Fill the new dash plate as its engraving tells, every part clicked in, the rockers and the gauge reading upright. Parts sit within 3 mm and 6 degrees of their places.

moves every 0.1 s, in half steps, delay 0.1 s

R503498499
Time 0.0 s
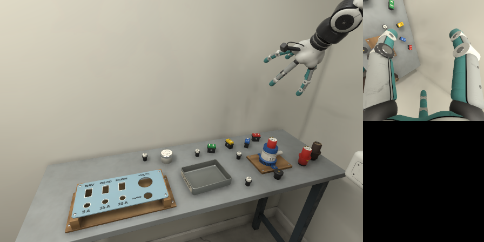C527 R601544444483577561577472557158t500410647i585472647m553573647r447573647l415472647e663452329

B500502500
B499508500
B499516500
B498524500
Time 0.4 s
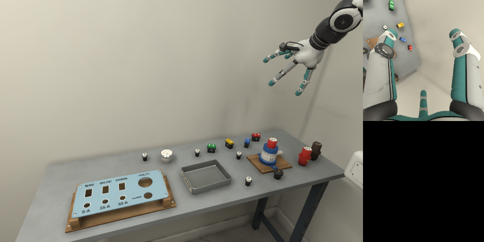C527 R599544443483577561578472557158t500410647i585472647m553573647r447573647l415472647e660452329

B497532500
B497538500
B496543500
B496548500
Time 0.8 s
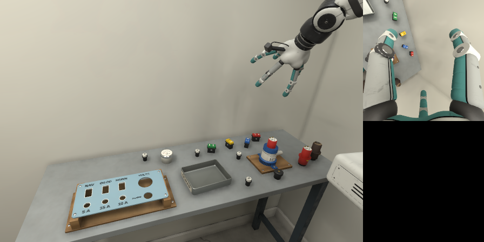C527 R582544439483577561577472557158t500410647i585472647m553573647r447573647l415472647e644452325

B496552500
B496554500
B495555500
B495555500
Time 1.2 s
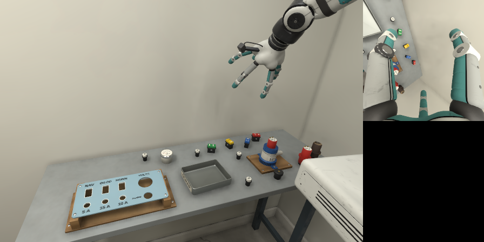C527 R559544434483577561577472557158t500410647i585472647m553573647r447573647l415472647e621452319

B495554500
B496552500
B496549500
B496545500
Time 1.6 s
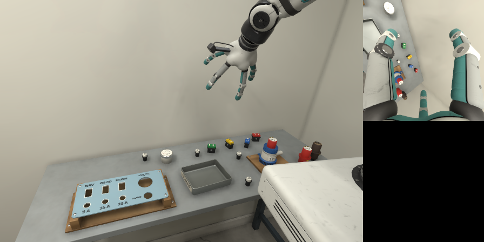C527 R536544428483577561577472557158t500410647i585472647m553573647r447573647l415472647e598452313

B497540500
B497533500
B498526500
B499519500
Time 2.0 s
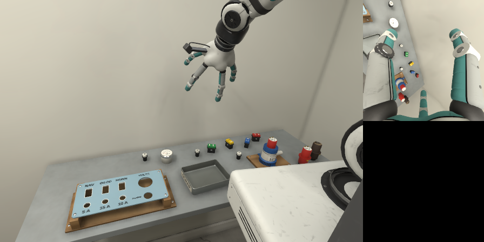C527 R521544424483577561577472557158t500410647i585472647m553573647r447573647l415472647e583452310

B499511500
hold
hold
hold
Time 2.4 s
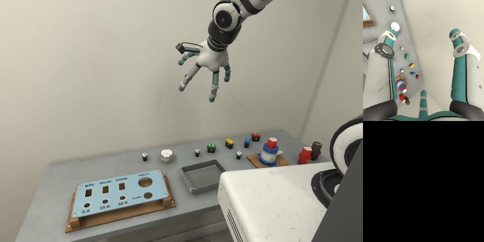C527 R519544424483577561578472557158t500410647i585472647m553573647r447573647l415472647e581452309

hold
hold
R503502502499500497500t500502500i498501500m499498500r501498500l502501500
R508506507497498494500t500506500i494502500m497495500r503495500l506502500
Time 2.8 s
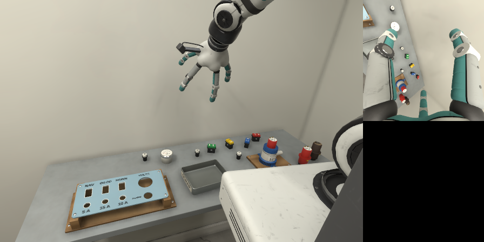C527 R519544424484577561577471557158t500411647i585472647m553572647r447572647l415472647e580452310

R510514515494494490500t500509500i492503500m495493500r505493500l508503500
R514524524490492485500t500510500i490503500m494492500r506492500l510503500
R517532531487490479500t500509500i490503500m494492500r506492500l510503500
R520538537484488475500t500507500i490503500m494491500r506491500l510503500
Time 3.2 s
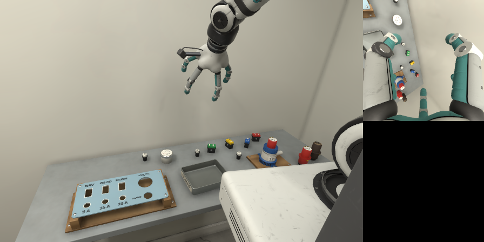C527 R521550429490583555570467563139t500422647i573476647m546563647r454563647l427476647e575452317

R521540540483486477500t500506500i490503500m494491500r506491500l510503500
R523540541480484479500t500505500i490503500m493491500r507491500l510503500
R521540540479482481500t500506500i490503500m493491500r507491500l510503500
R521542540480482482500t500507500i490504500m493491500r507491500l510504500
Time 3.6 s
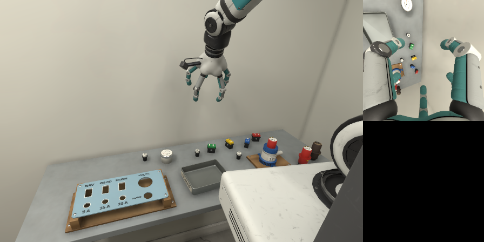C527 R526559438499591541555467576117t500430647i562480647m538552647r462552647l438480647e568454332

R522542538479482484500t500508500i489504500m493491500r507491500l511504500
R522542538479480488500t500509500i489504500m493491500r507491500l511504500
R522544538480480491500t500509500i489503500m493491500r507491500l511503500
R523544536479478492500t500509500i489503500m493491500r507491500l511503500
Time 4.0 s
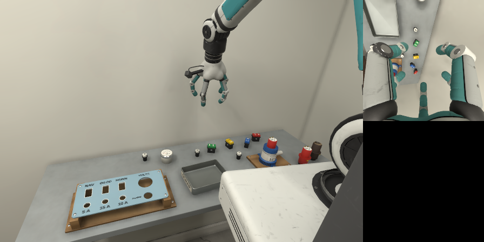C527 R530570446504597526540475588092t500440647i549484647m530542647r470542647l451484647e563460348

R523544536478478494500t500508500i489504500m493490500r507490500l511503500
R521544535479478497500t500509500i489504500m493490500r507490500l511504500
R519544532481476501500t500510500i488504500m493490500r507490500l512504500
R517540526482478503500t500511500i494502500m497495500r503495500l506502500
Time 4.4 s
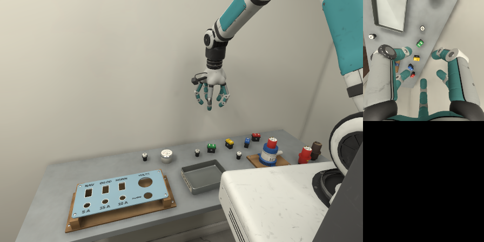C527 R534580454503599510523490597066t500451647i537488647m522530647r478530647l463488647e561469363

R514532520486482504500t500511499i495501499m497496499r503496499l505502499
R511526513489486503500t500511499
R506518506494490503500t500504498i492503497m495493497r505493497l508503497
R503512502497494501500t500515494i476508489m486480489r514480489l524508489
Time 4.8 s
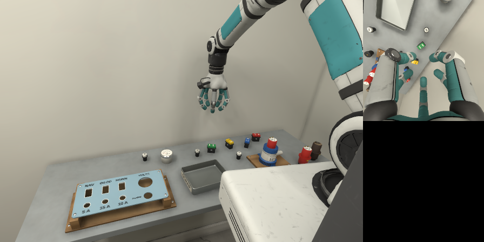C527 R536587457500600501512499599051t500464646i531490646m519526646r481526646l469490646e561475370

Rt500501501i500500501m501501501r499501501l500500501
Rt500500502m504506503
R504498498t500496503
R504498498499500502500t500500501
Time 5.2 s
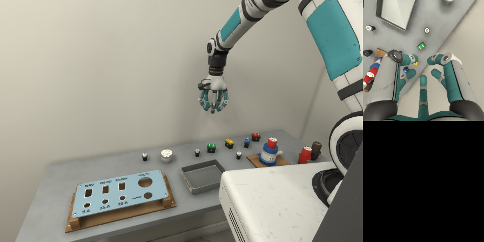C527 R536587457500600500511499599048t500466646i529491646m518525646r482525646l471491646e561476371

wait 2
Ri501500500
hold
R504498498
R505496496
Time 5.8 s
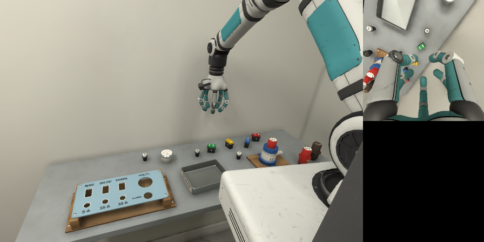C527 R536587457500600500511500599049t500467647i531490647m519526647r480527647l469490647e561476371

hold
hold
hold
R503502499
R503510499e499514502
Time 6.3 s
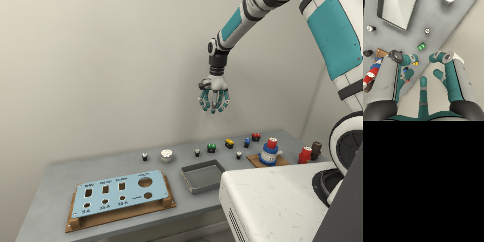C527 R536587457500600500511500599049t500467647i531490647m519526647r480527647l469490647e561476371

R504524498e500528500
R502536497e500540500
R501544498e498546503
R503550499e497546505
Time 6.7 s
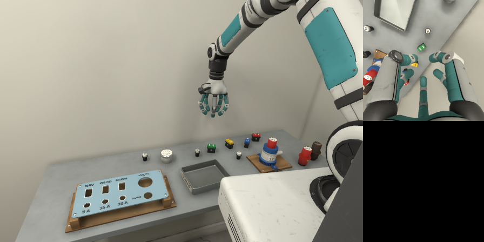C527 R536594457500600500511500599049t500467647i531490647m519526647r480527647l469490647e561483371

R504544498e498542503
R504534498e500540500
R501536498e500542500
R501540498e499544502
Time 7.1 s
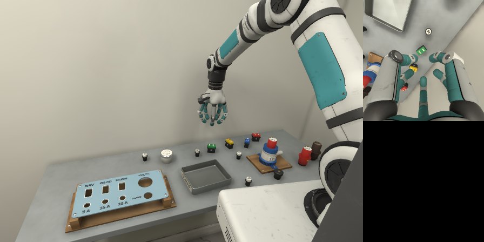C527 R536604457500600500511500599049t500467647i531490647m519526647r480527647l469490647e561492371

R503538499e499542502
R503536499e500540500
R504536498e499540502
R502536497e499540502
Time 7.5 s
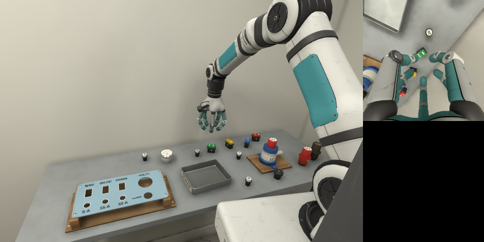C527 R536613457500600500511500599049t500467647i531490647m519526647r480527647l469490647e561501371

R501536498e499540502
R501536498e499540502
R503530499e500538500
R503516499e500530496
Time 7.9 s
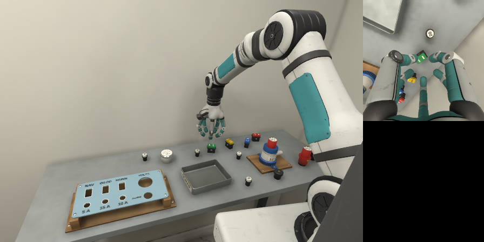C527 R536622457500600500511500599049t500467647i531490647m519526647r480527647l469490647e561510371

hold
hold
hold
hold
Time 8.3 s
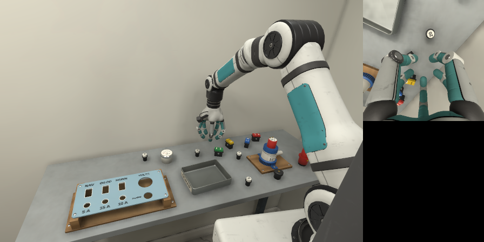C527 R536623457500600500511500599049t500467647i531490647m519526647r480527647l469490647e561511371

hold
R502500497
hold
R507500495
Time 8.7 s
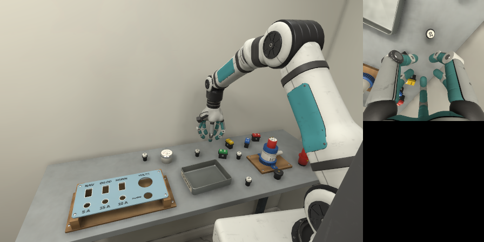C527 R536623457500600500511500599049t500467647i531490647m519526647r480527647l469490647e561511371

R521500484500502500500
R538498471500504500500
R557498457500506500500
R564500454500506500500
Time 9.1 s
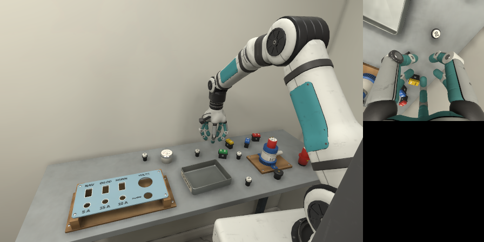C527 R542623453500600500513500599049t500467647i531490647m519526647r480527647l469490647e565507367

R540500470500504500500
hold
R500500500501502498500
hold
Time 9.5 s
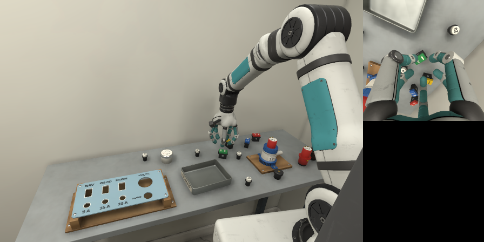C527 R549623448500600500515500599049t500467647i531490647m519526647r480527647l469490647e567505364

R501498498500500500500
hold
R504500498
R507506495500502500500
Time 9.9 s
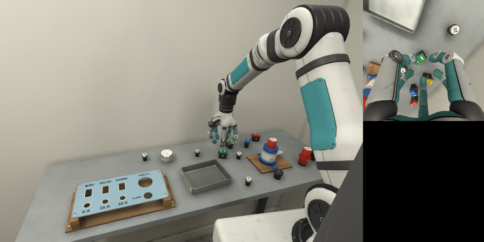C527 R549624448500600500516500599049t500467647i531490647m519526647r480527647l469490647e567505364

R509516492
R513526489499504502500
R514530487499506502500
R509524492500504500500
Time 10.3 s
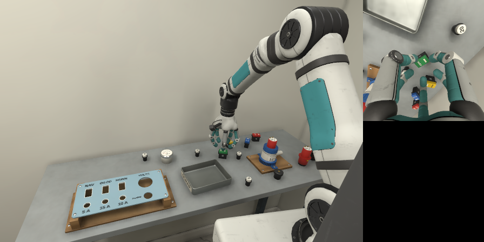C527 R551629446500600500519500598049t500467647i531490647m519526647r480527647l469490647e568506366

R505514496
hold
R503500499
hold
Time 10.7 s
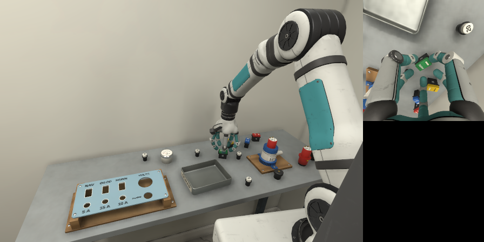C527 R551631446500600500519500598049t500467647i531490647m519526647r480527647l469490647e567506366

hold
R501510498500502500500
R501520498
R503522499
R504518498
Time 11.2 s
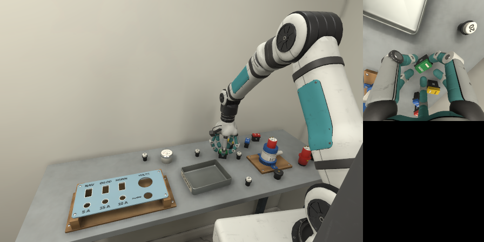C527 R551635446500600499520500598049t500467647i531490647m519526647r480527647l469490647e567508368

R502512497502500501500
hold
hold
Rt500502500i498501500m499499500r502498500l502501500
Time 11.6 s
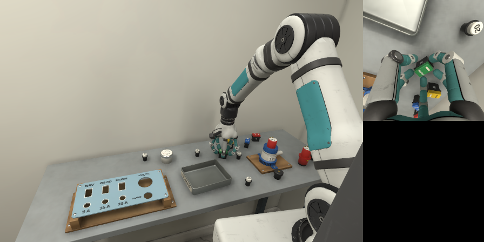C527 R551637445500600500520500598049t500467647i531490647m519526647r480527647l469490647e567508369

Rt500505500i494502500m497496500r504495500l506502500
Rt500509500i491503500m495493500r506493500l509503500
Rt500510500i489503500m494491500r506491500l511503500
Rt500511500i497501500m493490500r507491500l503501500
Rt500511500i500500499m493490500r507490500l500500499
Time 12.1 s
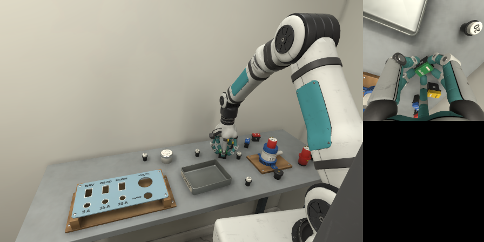C527 R551636445500600500520500598031t500477647i526492648m514520647r486519647l474492649e567508369

Rt500501498i491503496m498497497r503496497l509503496
Rt500502497i486505494m496494494r505493494l515505494
Rt500503496i485505494m496494494r505493493l515505494
Rt500504497i485505494
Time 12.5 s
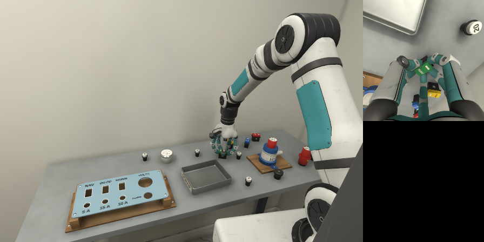C527 R551636446500600500520500598023t500481645i526492648m511516646r489516646l475492648e567508369

Ri484505493l515505493
Rt500505497i483505493m496493496r504492495l516505493
Ri482505492m496492495r504491495l517505492
R503498499t500506497i481506491m495491495r505490494l519505491
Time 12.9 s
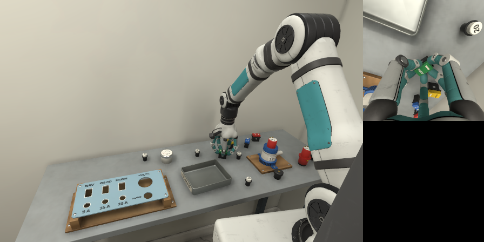C527 R551636445500600500520500598022t500482645i525492648m511516645r489516646l475492648e567508369

R501486498t500507496i480506490m494490494r505489493l520506490
R494470494502500501500i479506489m494489493r506488493l521506489
R472450481516504505500t500508496i478507489m494488493l522507489
R450438467532508509500t500509495i476507488m493487492r507486492l523507488
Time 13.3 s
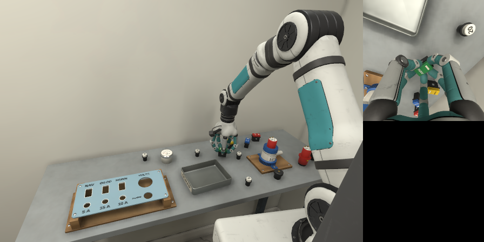C527 R548631444499600505521496598022t500482645i525492647m511516645r490516645l476492647e567504363

R429440452541514517500t500510495i475507487r507485491l524507487
R414452446542518524500t500510494i474508486m492485491r508484490l525507486
R406462443537520528500t500511494i473508485m492484490r509483489l527508485
R404470442529520533500i472508484m491483489l528508484
